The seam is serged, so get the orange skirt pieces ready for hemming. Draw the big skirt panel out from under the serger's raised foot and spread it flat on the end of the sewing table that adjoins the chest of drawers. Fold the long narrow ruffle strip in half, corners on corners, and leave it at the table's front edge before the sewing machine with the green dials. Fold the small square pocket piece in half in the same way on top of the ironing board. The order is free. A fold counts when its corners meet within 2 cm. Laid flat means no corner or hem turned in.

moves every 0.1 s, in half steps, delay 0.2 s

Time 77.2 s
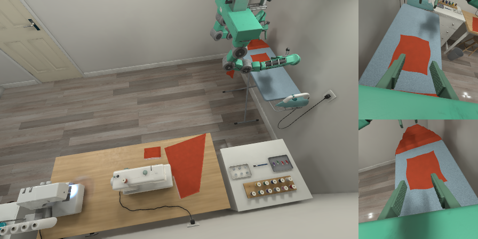C562 R730767565489558581599500513060e645753523 L721768635511557419401500486060e628755653

R509572532 L511572475500498500500
R511598542500498500500 L515598468
R512596540500498500500 L517596469500496500500
R512594538500498500500 L515592471
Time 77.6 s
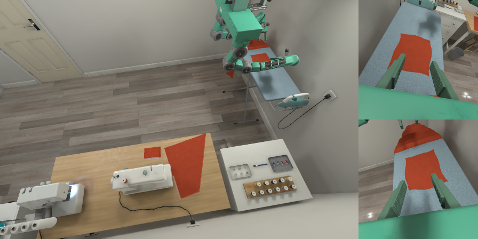C562 R731776569488557581599500514060e646758524 L722776633512557419401500486060e627758651

R510586536500498500500 L514586472
R507580534 L511578475501498499500
R507572528 L512572481
R507562519500500497500 L508562485
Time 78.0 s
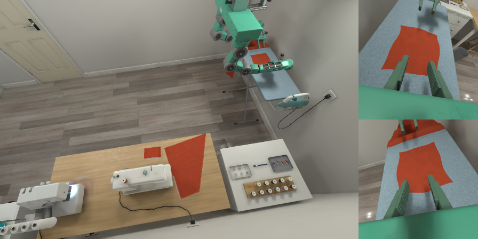C562 R733794577486557581599501516045e647763525 L725794627512557419401500484045e627764650

R503554511 L504554490500498500500
R503544506500500500500 L503542497
R500534503 L500534500
R500520500 L501520501
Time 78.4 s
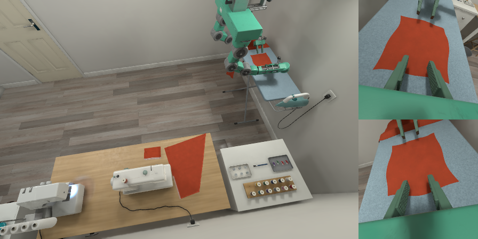C562 R734805580487557581599500517045e648765526 L726805624514557419401500483045e627767649

hold
hold
hold
hold
